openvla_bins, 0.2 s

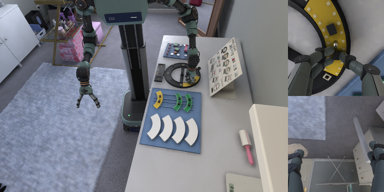R -391 70 1262, 5 95 29, 100 -3 -8, 126, tips 0 -75 146, 12 74 147, -12 74 147. L 375 -113 1473, 10 62 78, 35 71 -61, 9, tips 0 14 145, 12 -11 146, -12 -12 146. Base. Camera 1121, -8 -63 -77

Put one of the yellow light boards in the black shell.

128 128 128 128 128 128 255 128 128 128 128 128 128 128 128 128 128 129 130 128 128 128 0 128 128 128 128 128 128 128 128 128 128 128 128
